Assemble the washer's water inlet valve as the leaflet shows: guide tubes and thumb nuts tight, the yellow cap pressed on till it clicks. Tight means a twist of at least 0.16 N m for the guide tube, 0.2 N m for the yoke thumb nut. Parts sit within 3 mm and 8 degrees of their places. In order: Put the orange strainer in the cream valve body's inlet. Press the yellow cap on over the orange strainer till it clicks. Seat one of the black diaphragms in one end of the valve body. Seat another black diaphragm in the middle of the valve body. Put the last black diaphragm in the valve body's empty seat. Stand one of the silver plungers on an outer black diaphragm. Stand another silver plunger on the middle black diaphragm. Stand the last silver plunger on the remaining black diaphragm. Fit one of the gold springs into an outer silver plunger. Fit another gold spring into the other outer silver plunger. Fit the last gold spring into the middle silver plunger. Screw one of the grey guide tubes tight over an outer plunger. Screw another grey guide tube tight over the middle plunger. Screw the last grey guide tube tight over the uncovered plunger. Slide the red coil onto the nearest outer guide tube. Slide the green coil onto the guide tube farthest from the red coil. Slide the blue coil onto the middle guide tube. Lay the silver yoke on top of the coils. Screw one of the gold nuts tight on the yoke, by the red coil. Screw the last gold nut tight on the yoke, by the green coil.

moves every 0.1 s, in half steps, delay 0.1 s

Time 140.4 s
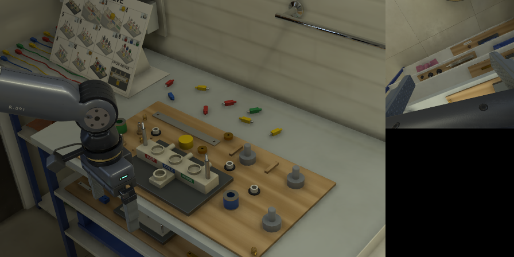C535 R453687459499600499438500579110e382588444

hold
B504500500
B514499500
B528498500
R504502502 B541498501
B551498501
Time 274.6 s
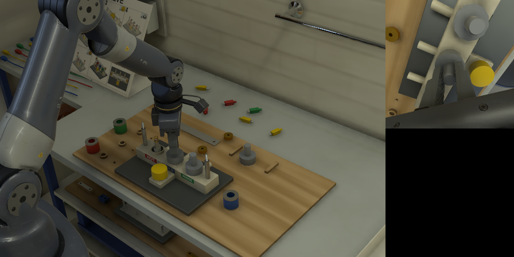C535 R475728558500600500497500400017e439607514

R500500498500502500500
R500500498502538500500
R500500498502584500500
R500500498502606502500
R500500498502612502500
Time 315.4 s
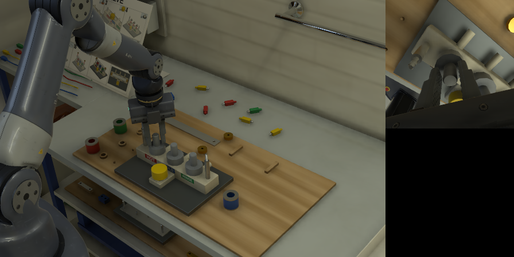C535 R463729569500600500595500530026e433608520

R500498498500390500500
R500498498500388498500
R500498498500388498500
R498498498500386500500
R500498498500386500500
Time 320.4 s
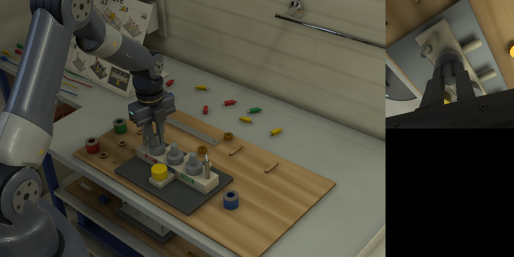C535 R463729569500600499587501549017e433609521

R500500498502554500500
R500500498502542500500
R500500498502526500500
R498500498500520500500
R498500498500520500500
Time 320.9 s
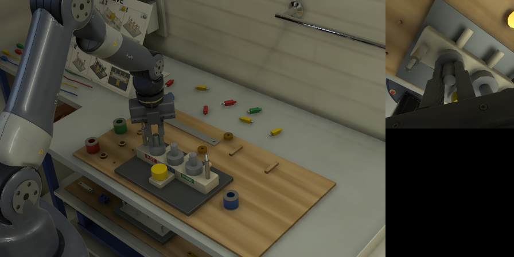C535 R463729569500600500599500511017e433608520

R500500498500520500500
R500500498500518500500
R500500498500512500500
hold
hold
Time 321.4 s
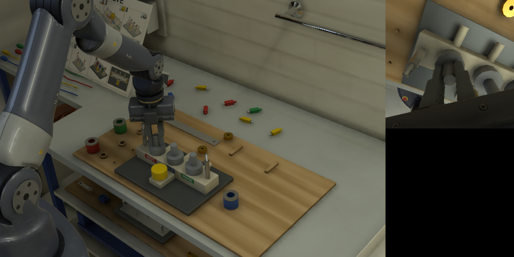C535 R463729569500600500600500496017e433608520

R500500498500502500510
R500500498500502500509
hold
hold
hold
hold
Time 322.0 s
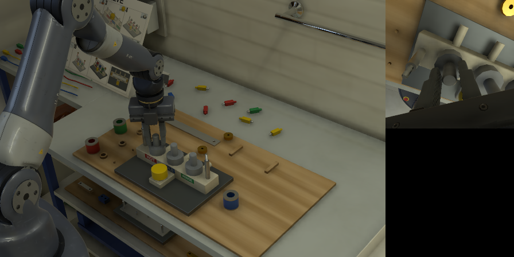C535 R463730569500600500600500495026e433609521

R498474498
R496450500500498500500
R482440505500486500500
R463444514500472500500
R438452527500454500500
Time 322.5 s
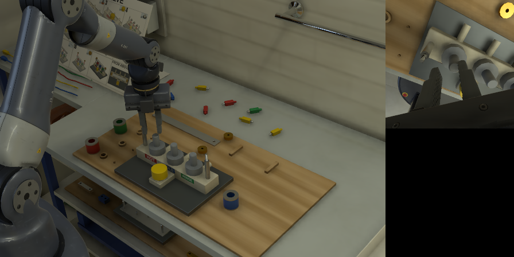C535 R460719570500600500600500502026e430604517

R418466536500440500527
R410494537500434500500
R410518535502434500500
R416538533500436500500
R418550534500438500500
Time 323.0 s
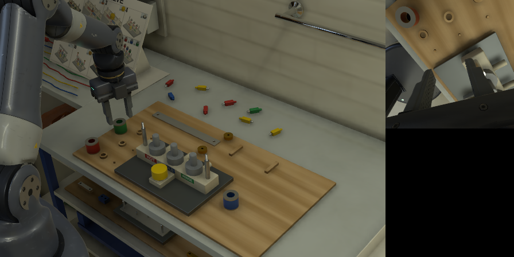C535 R440716579500600500586500552045e419602519

R416556535500438502500
R422554532500442502500
R437554525502454500500
R455550518502468500500
R478528507502484502500
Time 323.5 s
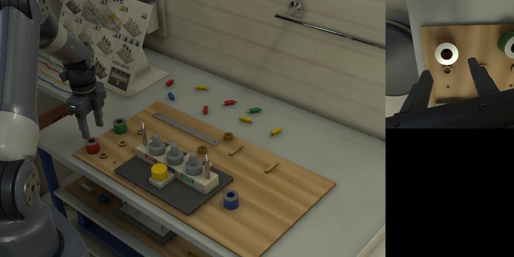C535 R417732588501600500544500590053e410611531

hold
R500498498500500500500
hold
hold
R502524496500500500495
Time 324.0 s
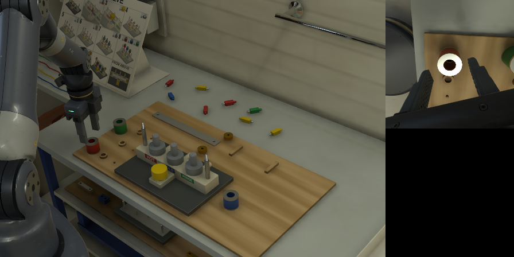C535 R416735589500600500539500592053e409613534

R502548496
R500540498
R500520498502500500500
R500506498
hold
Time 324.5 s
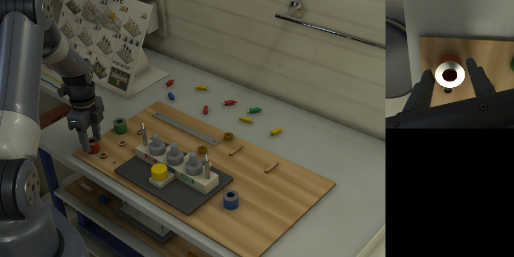C535 R416743589500600500539500592048e410617538

hold
R500498498500500500481
hold
hold
hold
hold
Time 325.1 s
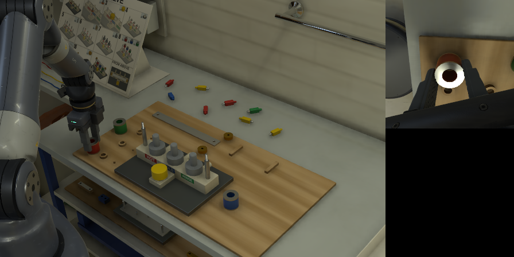C535 R416743589500600500539500592036e410618538

hold
hold
R500498498500500500504
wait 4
R500486498
R502472498500498500500
R515452491500488500500
R531436484500478500500
R551430477500464500500
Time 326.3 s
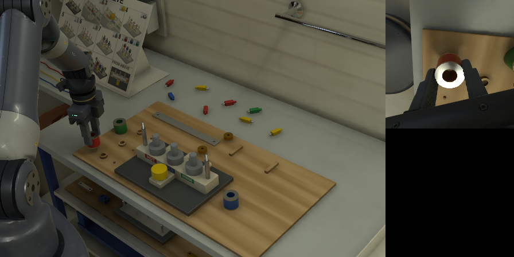C535 R418736588500600500533500594036e410614535

R564436473500454500500
R568438470500450500500
R568438468500448498500
R570436468500448498500
R570440470500448498500
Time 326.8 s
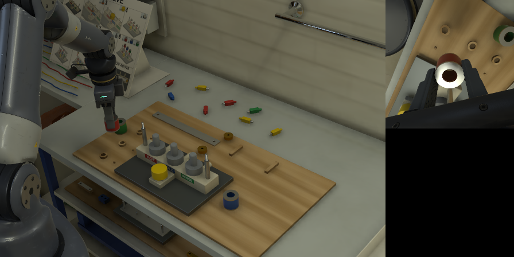C535 R435718581500600500489500599036e417604522

R574452468500444498500
R578468464500442500500
R580490462498440500500
R578508464498442498500
R558524473500458498500
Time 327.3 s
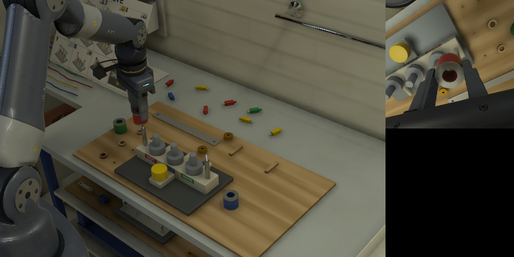C535 R456710572499600500439500580036e424600513

R533530484500474498500
R512522493
hold
hold
hold
R500508498
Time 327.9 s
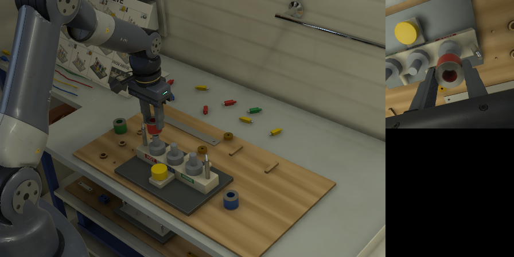C535 R463715569500600500427500568036e429602514

R500516498
R500518498
R498514498
R498518498
R500522498
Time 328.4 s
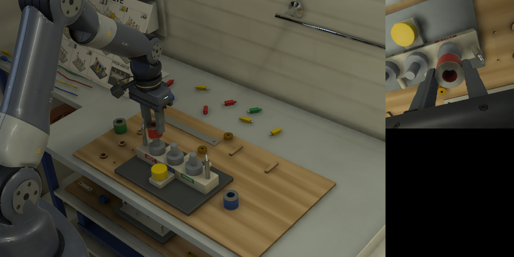C535 R463719569500600500427500569036e430604516

R500524496
R500522498502500500500
R500520498
R500516498
hold
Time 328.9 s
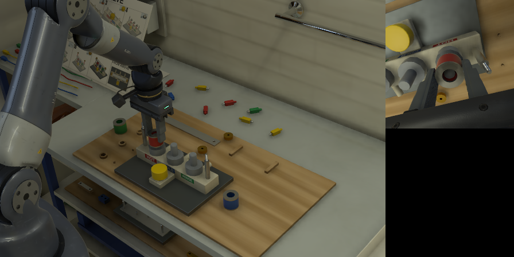C535 R463726569500600500427500569036e432607519

hold
R500500498500500500510
R500500498500500500509
hold
hold
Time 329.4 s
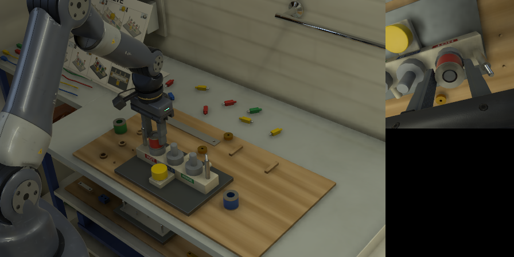C535 R463727569500600500427500569045e432607519

hold
hold
R500482498
R500466498
R498450502
R494444508
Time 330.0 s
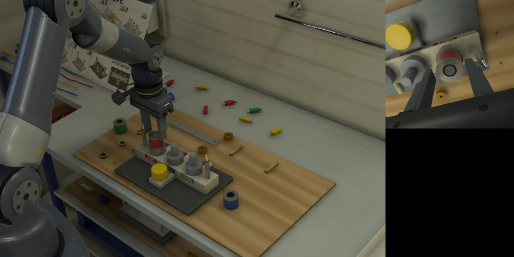C535 R463722569500600500427500569045e431605517

R478454527
R465470546500500500508
R454486566
R448498573
R444516575
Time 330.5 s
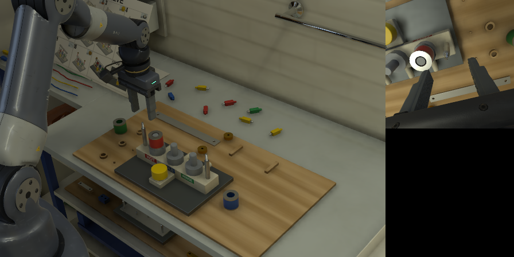C535 R456713579500600500427500569053e426604518

R446530573
R450542569
R452548565
R452552563
R457552562
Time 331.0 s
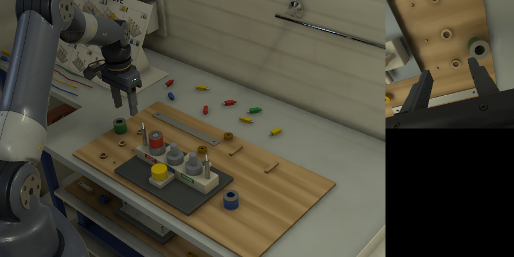C535 R440724601501600500427501569053e421615533

R465550548
R476544531
R487526515
hold
hold
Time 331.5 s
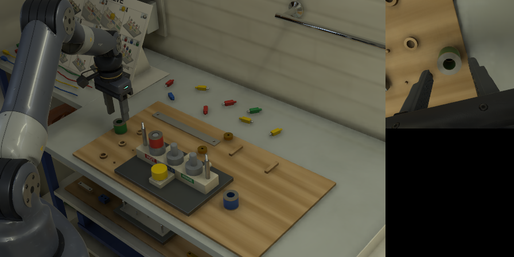C535 R433735611501600500427500569053e418627544

hold
hold
hold
R500524498500500502495
R500548498
R500540498
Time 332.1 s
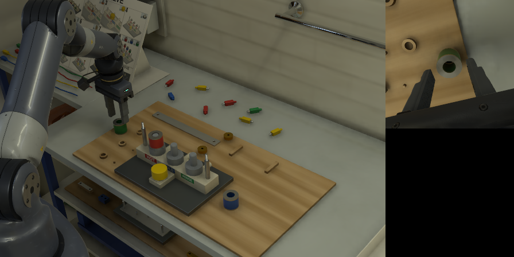C535 R433739611500600500427500568048e418629544

R500518496
R500506496
hold
hold
R500498498500500500481
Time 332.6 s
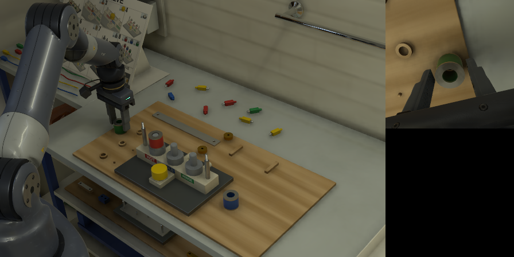C535 R433743611500600500427500569048e419632546

hold
hold
hold
hold
hold
R500486498
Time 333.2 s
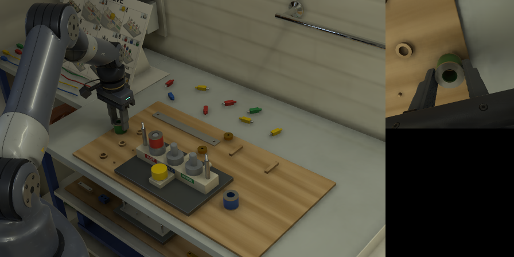C535 R433743611500600500427500568037e419632546

R502470496
R513448483
R526430467
R539424452
R547430441
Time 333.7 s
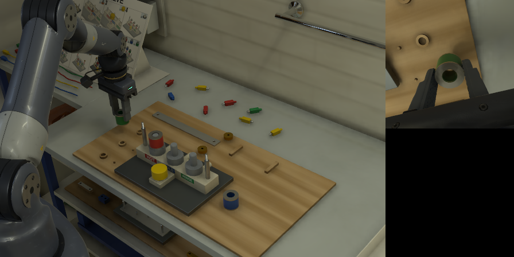C535 R437731606499600500427499568037e420625541

R552432435
R554430433
R552434433
R554440433500500498500
R560456427
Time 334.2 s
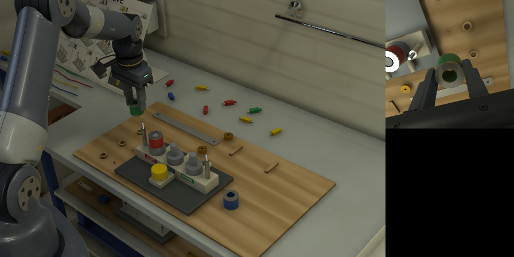C535 R451713589499600500427499569037e424609526

R565478419
R567494418
R569502418
R567506418
R567508416
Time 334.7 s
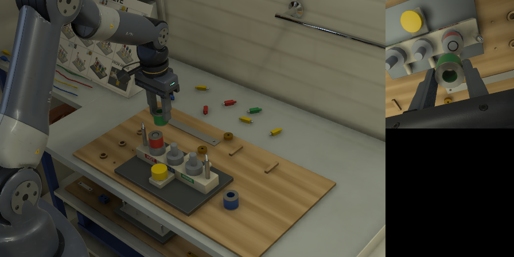C535 R469710567500600501427499568037e430602512

R567508418
R564510421
R552518437498500498500
R533524456
R515516477
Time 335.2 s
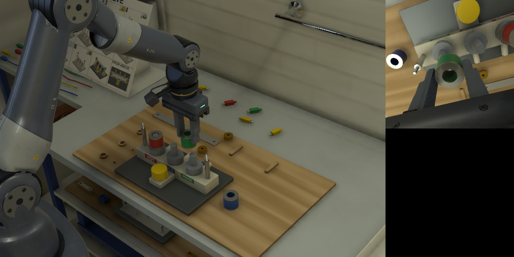C535 R486714548500600500427500568037e438601504

hold
hold
hold
hold
R500508500
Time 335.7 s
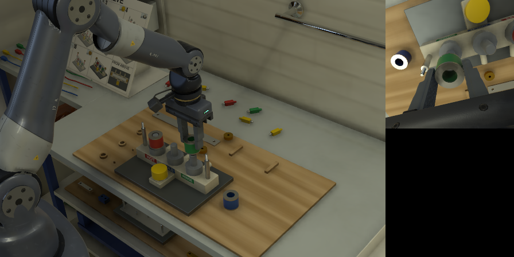C535 R487715546500600500427500568037e440601503

R500516502
R500518502
R498516500
R498518498
R498522498
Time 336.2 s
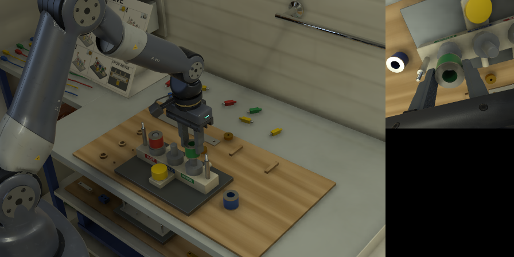C535 R487720547500600500427500568037e441603505

R500524498
R500524498
R500520498
R498514498
R498508498
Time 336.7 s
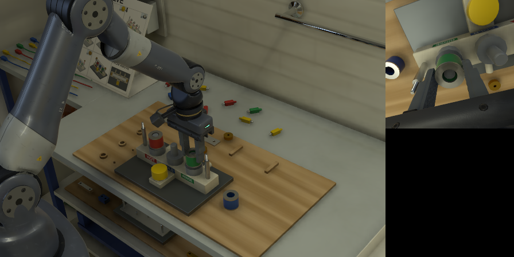C535 R487726547500600500427500568037e444606508

hold
hold
R500500498500500500510
R500500498500500500508
hold
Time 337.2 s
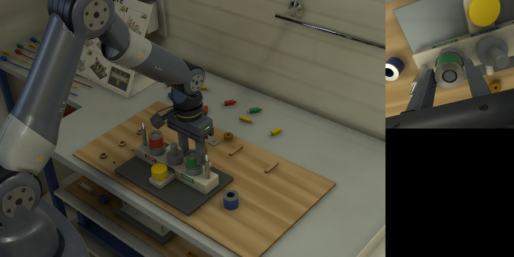C535 R487727547500600500427500568041e445606508

hold
hold
hold
R500484498
R500466498
R502450496500502500500
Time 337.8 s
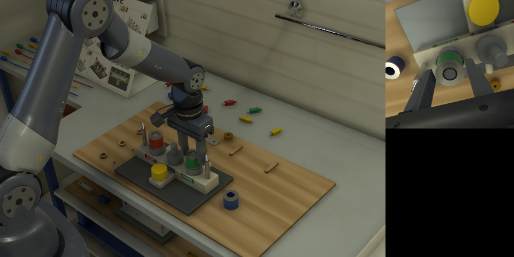C535 R487725547500600500427500568045e444606507

R509442490500508500500
R528454469500522500500
R547474451502538500508
R564492435502552500500
R572504428500558500500
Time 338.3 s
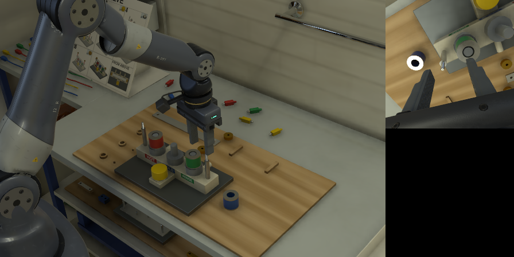C535 R495714539500600501443500582053e442601501

R566518434500554502500
R553530447500544500500
R530550468498526500500
R511570487
R502574496500502498500
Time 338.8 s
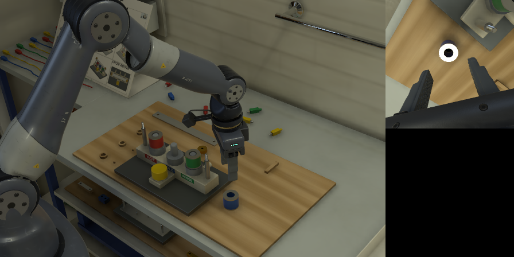C535 R508723526499600500479500598053e453606496

R498566498
R498538500
R498512500
hold
hold
R498524498500500500495
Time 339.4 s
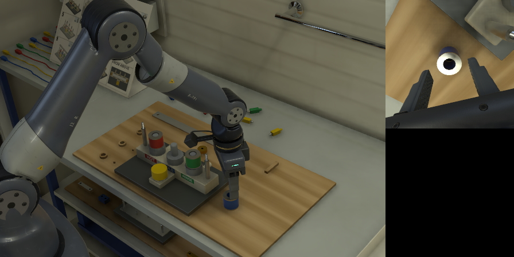C535 R508735526500600500479500598053e459613499

R498548498
R498542498
R500520500
hold
hold
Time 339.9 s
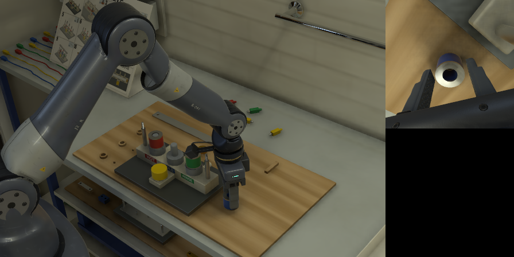C535 R508743526500600500479500598048e463618501

R498498498500500500481
hold
hold
hold
hold
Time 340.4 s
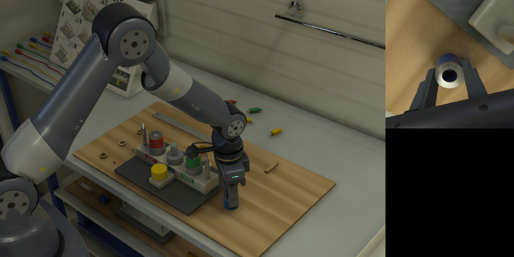C535 R508743526500600500479500598035e463618501

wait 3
R500488500
R498470500
R494438504500496500500
R487412511500492500500
R479398519500490500500
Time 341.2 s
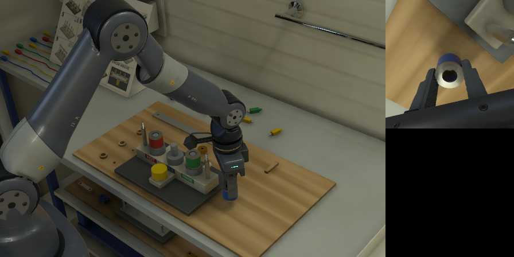C535 R508734526500600500477500597035e460614500

R473398523500488500500
R473410523500486500500
R473428525500486502500
R462454536500480502500
R449476549500472500500
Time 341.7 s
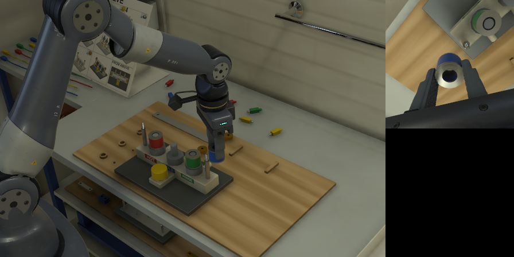C535 R501712532500600500467500594035e445601496

R437494561500468500500
R430500568502464500500
R426508570502462500500
R428516566500464500500
R441524553500470500500
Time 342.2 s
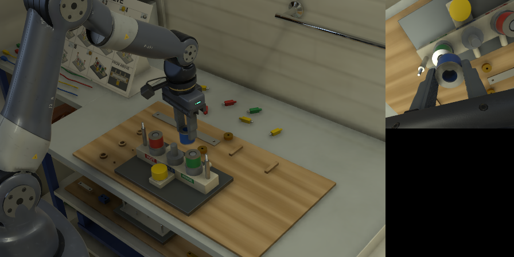C535 R482710551500600500437500577035e436599503

R460528538502478500500
R479518517
R494506504
R500498498500500500500
hold
hold
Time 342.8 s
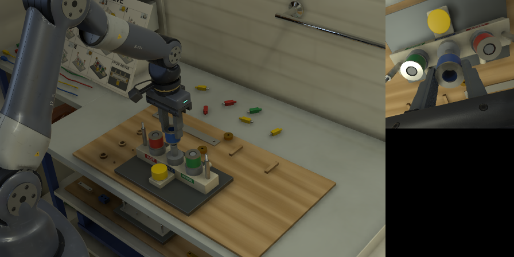C535 R475715558500600500427500568035e434601509

R500508496
R500516496
R500516498
R498514498
R498520498
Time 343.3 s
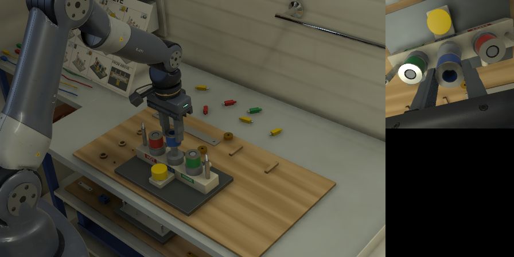C535 R475718558500600500427500568035e435602510

R500524498
R500524498
R500522498
R500520498
R500514498
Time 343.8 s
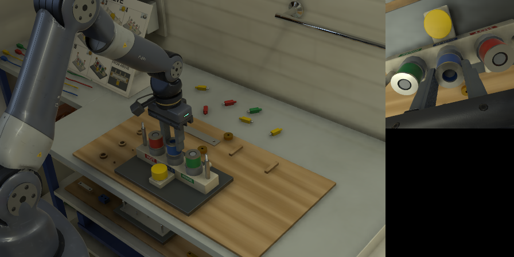C535 R475725558500600500427500568035e438605513

R500508498
hold
hold
R500498498
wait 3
R500498498500500500510
hold
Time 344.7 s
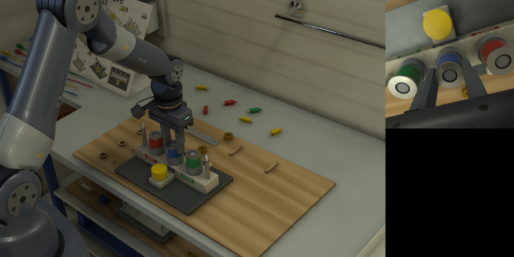C535 R475727558500600500427500568035e438606513

hold
hold
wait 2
R498484498
R500468502500496500500
R499460518500484500500
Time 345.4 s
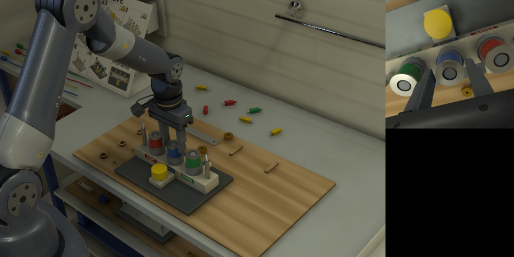C535 R475724558500600500427500568045e438606513

R498464540500468500500
R496480572500444500500
R497496596500424500497
R496514606500416500500
R496526604502416500500
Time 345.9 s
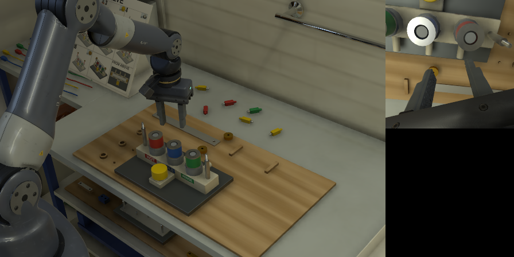C535 R474719576500600500403500525042e436608518

R496534602502418500500
R496536604502418498500
R496538602502418498500
R497538598502422498500
R498542580502436500500
